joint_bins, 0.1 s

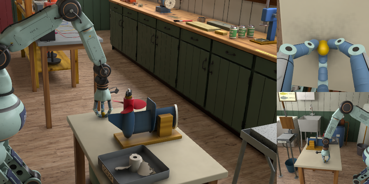R joints -11 47 104 -3 21 110, 459 96 16, 1 1 -100, -12 -99 -1, 17, tips 0 -17 147, 15 9 147, -13 8 146. Torso joints 283. Base. Camera 217 -1551 796, 24 90 -36, 97 -24 3

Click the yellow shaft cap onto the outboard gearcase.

128 123 130 128 132 128 4 128 128 128 129 127 128 128 128 128 128 128 128 128
